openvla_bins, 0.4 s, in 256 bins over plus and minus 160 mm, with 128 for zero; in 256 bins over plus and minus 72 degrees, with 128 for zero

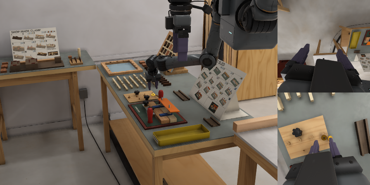R 93 -37 2302, 3 74 68, 98 -17 14, 36. L 131 -126 1109, 2 93 36, -4 -36 93, 94. Base. Camera 883, -2 -93 -36

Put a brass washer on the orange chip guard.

127 134 134 125 123 124 99 128 128 128 128 128 128 255 128 128 128
